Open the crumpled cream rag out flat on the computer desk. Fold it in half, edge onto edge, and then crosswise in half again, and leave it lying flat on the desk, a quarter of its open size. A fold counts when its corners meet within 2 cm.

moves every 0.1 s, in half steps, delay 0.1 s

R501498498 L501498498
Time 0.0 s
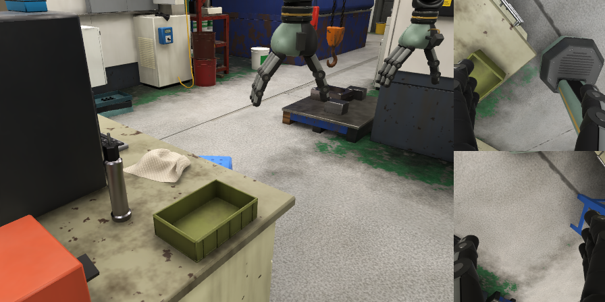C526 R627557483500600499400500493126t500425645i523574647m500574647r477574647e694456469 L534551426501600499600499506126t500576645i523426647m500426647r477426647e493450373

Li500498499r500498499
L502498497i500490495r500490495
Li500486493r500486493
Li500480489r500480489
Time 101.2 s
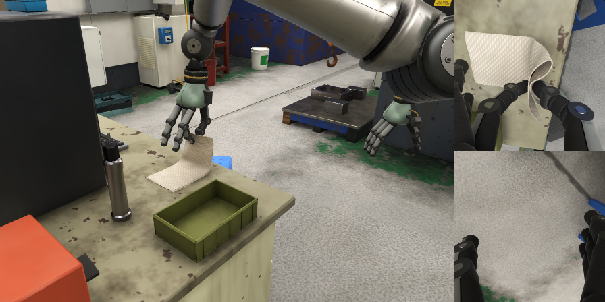C526 R627609483500600499400500493126t500425645i523574647m500574647r477574647e694509470 L478588456495600495566507574000t500513646i523421645m500495648r477420644e499489392

L490486487
hold
hold
hold
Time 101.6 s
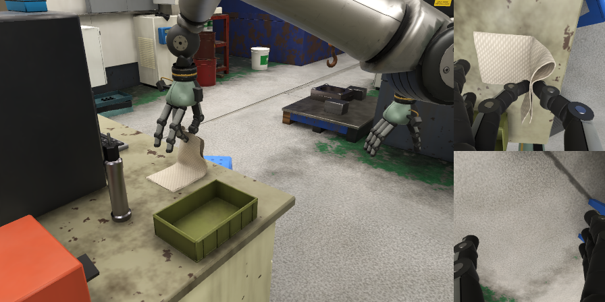C526 R627609483500600499400500493126t500425645i523574647m500574647r477574647e694509470 L475586453500600499567501574000t500513646i523422645m500495648r477422645e499488386

hold
hold
hold
hold
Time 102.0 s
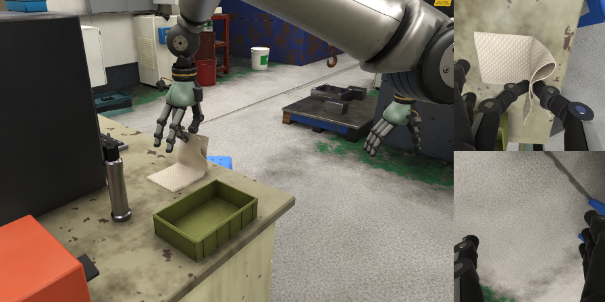C526 R627609483500600499400500493126t500425645i523574647m500574647r477574647e694509470 L475586453500600499567501575000t500513646i523422645m500495648r477422645e499488386

hold
hold
hold
L489500481
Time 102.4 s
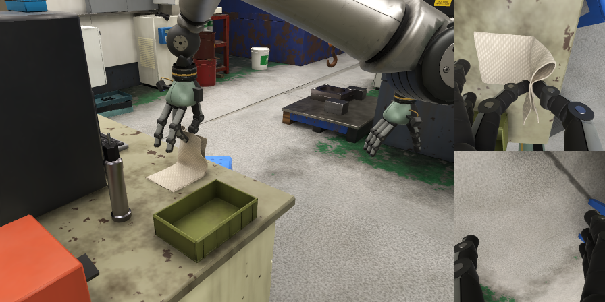C526 R627609483500600499400500493126t500425645i523574647m500574647r477574647e694509470 L475586453499600499567501575000t500513646i523422645m500495648r477422645e499488386

L473506466501500498500
L463516456505500497500
L463524453508498493500
L468532457512498491500
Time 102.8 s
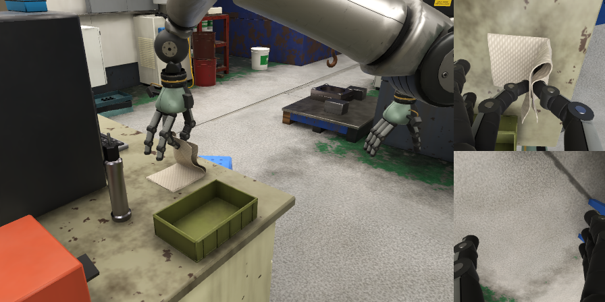C526 R627609483500600499400500493126t500425645i523574647m500574647r477574647e694509470 L469589446502600502566498575000t500513646i523422645m500495648r477422645e497490381

L470536464513500490500
L478536470509500492500
L483532476505500497500
L489530481504500498500
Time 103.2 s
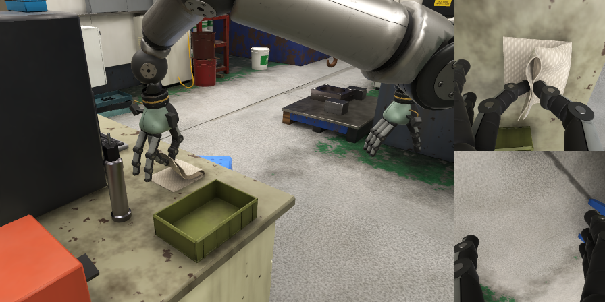C526 R627609483500600499400500493126t500425645i523574647m500574647r477574647e694509469 L463597439508599509566488574000t500513646i523422645m500495648r477422645e495496373

L491526485
L495514491501500498500
hold
hold
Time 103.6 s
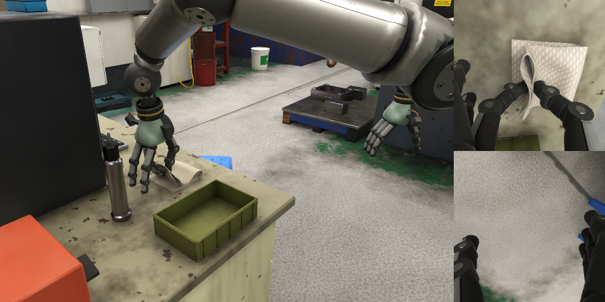C526 R627609483500600499400500493126t500425645i523574647m500574647r477574647e694509470 L461602437510599511565485574000t500513646i523422645m500495648r477422645e495498372

hold
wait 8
L501498498499500502500t500476486i500497499m500536474r500497498
L500498497498500503500t500492494i500488494m500513490r500487493
L501496496498500503500t500510499i500482490m500486498r500486492
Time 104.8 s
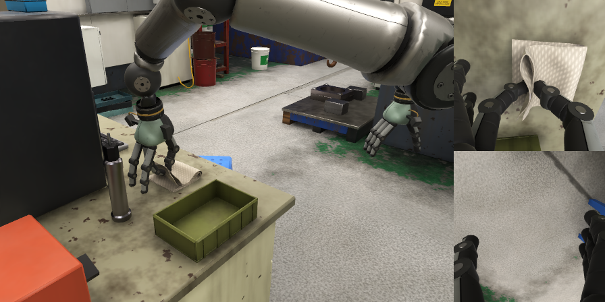C526 R627609483500600499400500493126t500425645i523574647m500574647r477574647e694509470 L461602437509599510566486574000t500513646i523422645m500495648r477422645e495498372

L501496496498500503500t500515499i500482488m500478499r500482489
L501496496498500503500t500518500i500486489m500475500r500485489
L501498496498500503500t500511501m500485501
L501498496498500503500i500493494m500495501
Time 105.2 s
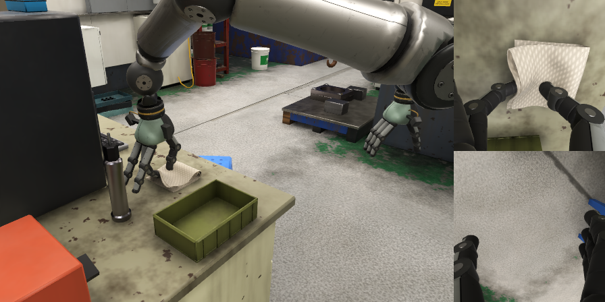C526 R627609483500600499400500493126t500425645i523574647m500574647r477574647e694509470 L461601436507599508566489574029t500524644i523403634m500478646r477402633e495498373

L500496497496500505500t500501500i500493494r500496497
Li500496496m500501500
L500496497498500503500r500498498
L501496496496500502500
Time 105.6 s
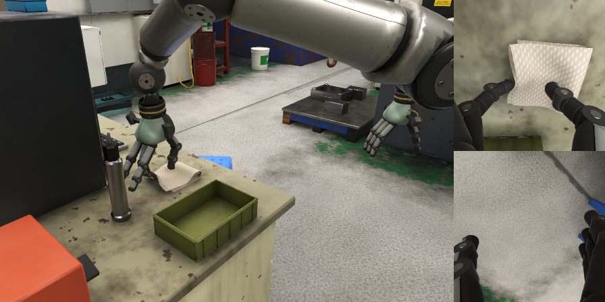C526 R627609483500600499400500493126t500425645i523574647m500574647r477574647e694509470 L461601436505600506566492575039t500529645i523397629m500473647r477398630e495497373

L501492496496500502500
L502480497496500505500
L502466497496500505500t500502500m500498500
L504458498496500505500t500506500m500494500
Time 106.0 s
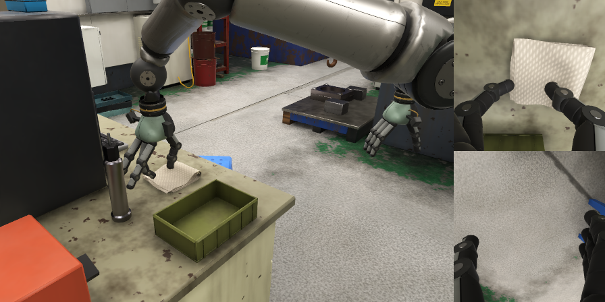C526 R627609483500600499400500493126t500425645i523574647m500574647r477574647e694509470 L460600436502600503566496575038t500529645i523398629m500473646r477397629e495496374

L506456502495500503500t500509500m500491500
L511446509t500509500m500491500
L516436512499500502500
L516438512
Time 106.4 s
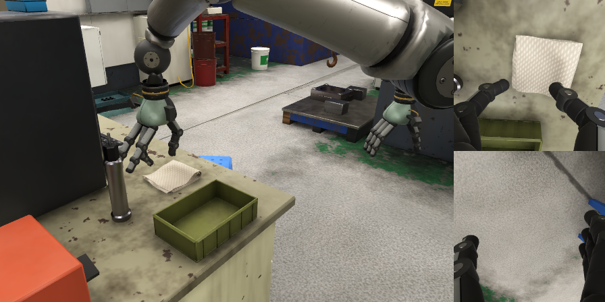C526 R627609483500600499400500493126t500425645i523574647m500574647r477574647e694509470 L461590437500600500566500575052t500536645i523397629m500466647r477397629e497491376

L513450510
L509474505
hold
hold
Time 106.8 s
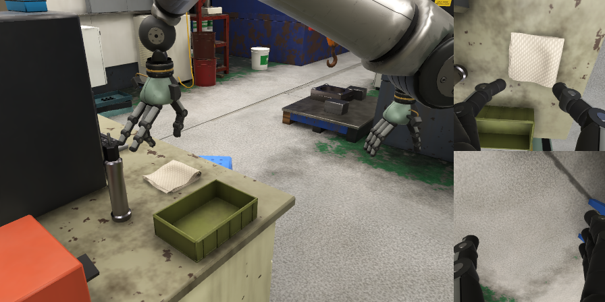C526 R627609483500600499400500493126t500425645i523574647m500574647r477574647e694509470 L464580439499600500566500575059t500539645i523397629m500463647r477397629e500486376

hold
L520482500t500502500m500498500
L542468505t500505500m500495500e512476497
L564454509t500509500m500492500e521460496
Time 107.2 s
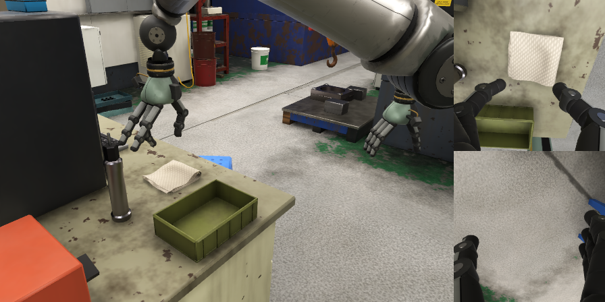C526 R627609483500600499400500493126t500425645i523574647m500574647r477574647e694509470 L465579439500600500566500575059t500539645i523397629m500462647r477397629e500485376

L578446510t500511500m500489500e523460493
L584442513t500512500m500488500e529456495
L583442511t500511500m500489500e534452499
L583442511e531456499
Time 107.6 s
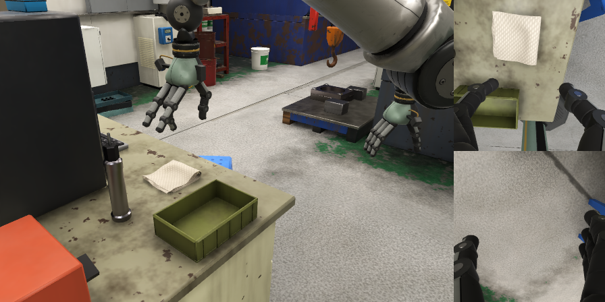C526 R627609483500600499400500493126t500425645i523574647m500574647r477574647e694509470 L480569442499600500566501575080t500549645i523397629m500451647r477397629e505476373

L575446511
L557460509
L539474505500500497500
L520486500
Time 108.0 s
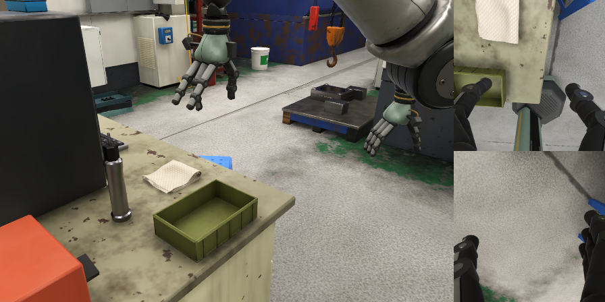C526 R627609483500600499400500493126t500425645i523574647m500574647r477574647e694509470 L495558445499600500566501575094t500556645i523397629m500445647r477397629e511468372

L508494499t500501500
hold
hold
hold
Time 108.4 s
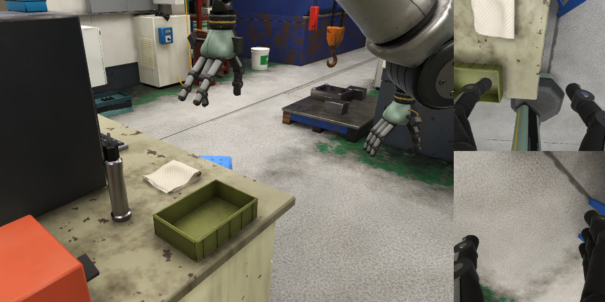C526 R627609483500600499400500493126t500425645i523574647m500574647r477574647e694509470 L498556445500600500566500575094t500556645i523397629m500445647r477397629e512468373

hold
hold
hold
hold
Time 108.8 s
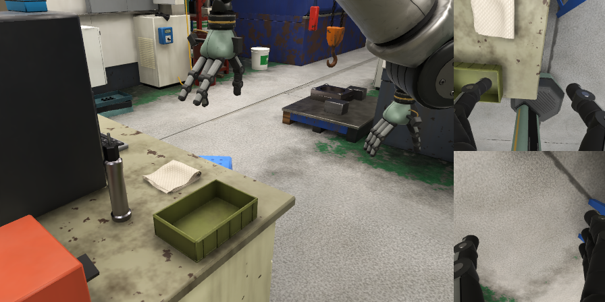C526 R627609483500600499400500493126t500425645i523574647m500574647r477574647e694509470 L498557445500600500566500575095t500557645i523397629m500445647r477397629e512468373

hold
hold
hold
hold
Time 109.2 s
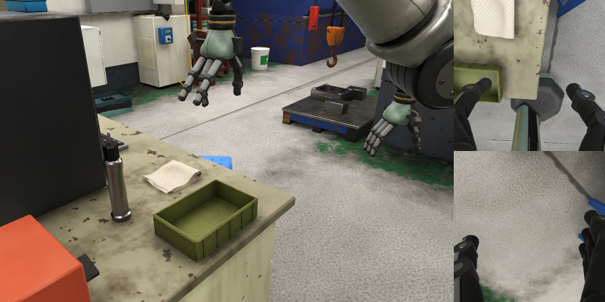C526 R627609483500600499400500493126t500425645i523574647m500574647r477574647e694509470 L498557445500600500566500575095t500557645i523397629m500445647r477397629e512468373

done
